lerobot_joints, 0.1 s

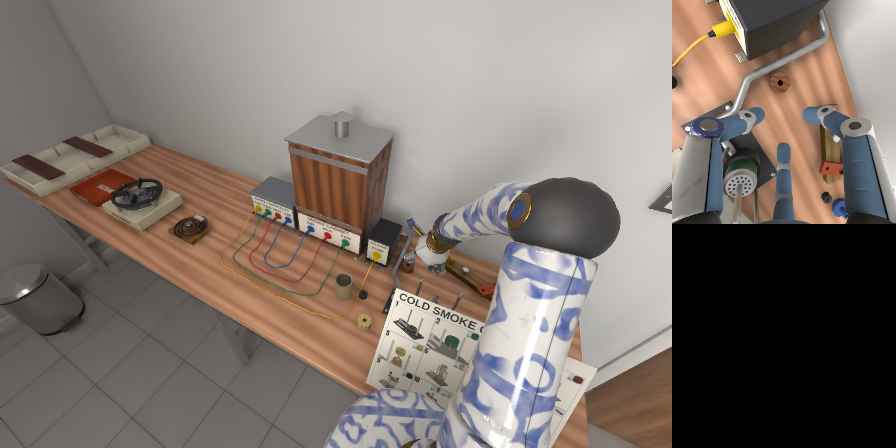R joints 23 35 16 109 -25 14 92, 598 -77 934, 41 -2 -91, 15 -99 9, 50, tips 0 -33 147, 29 16 147, -29 16 146. Torso joints 580. Base. Camera 23 157 1609, 73 4 -69, 6 -100 0
{"j1.pos": 22.6, "j2.pos": 34.8, "j3.pos": 16.4, "j4.pos": 109.2, "j5.pos": -24.6, "j6.pos": 14.2, "j7.pos": 92.0, "grip.pos": 35, "thumb_x.pos": 0.0, "thumb_y.pos": -33.4, "thumb_z.pos": 146.5, "index_x.pos": 28.8, "index_y.pos": 16.4, "index_z.pos": 146.5, "middle_x.pos": -28.6, "middle_y.pos": 16.3, "middle_z.pos": 146.3, "t1.pos": 580.0, "forward.pos": 0.0, "left.pos": 0.0, "turn_left.pos": 0.0}

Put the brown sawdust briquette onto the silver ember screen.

{"j1.pos": 22.1, "j2.pos": 41.9, "j3.pos": 17.1, "j4.pos": 104.0, "j5.pos": -31.0, "j6.pos": 12.8, "j7.pos": 83.0, "grip.pos": 35, "thumb_x.pos": 0.0, "thumb_y.pos": -33.0, "thumb_z.pos": 146.5, "index_x.pos": 28.9, "index_y.pos": 16.2, "index_z.pos": 146.5, "middle_x.pos": -28.8, "middle_y.pos": 16.3, "middle_z.pos": 146.2, "t1.pos": 579.9, "forward.pos": 0.1, "left.pos": 0.0, "turn_left.pos": 0.0}
